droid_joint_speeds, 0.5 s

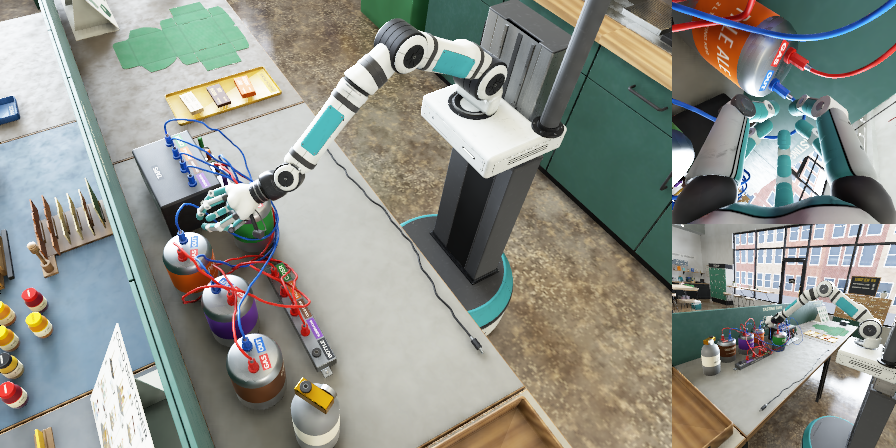R joints -4 52 82 53 -24 -15, 894 -16 236, 85 -26 -45, 27 -53 81, 30, tips 0 -23 147, 22 -7 147, 14 18 146, -13 19 146, -22 -8 147. Torso joints 747. Base. Camera 1008 910 1285, -30 -56 -78, -88 47 0

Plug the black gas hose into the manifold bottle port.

[-0.02, -0.16, 0.21, -0.08, 0.01, 0.17, 0.70, 0.000, -0.021, 0.000, 0.019, -0.006, 0.000, 0.013, 0.017, 0.000, -0.013, 0.016, -0.001, -0.018, -0.006, -0.001, 0.000, 0.000, 0.000, 0.000]
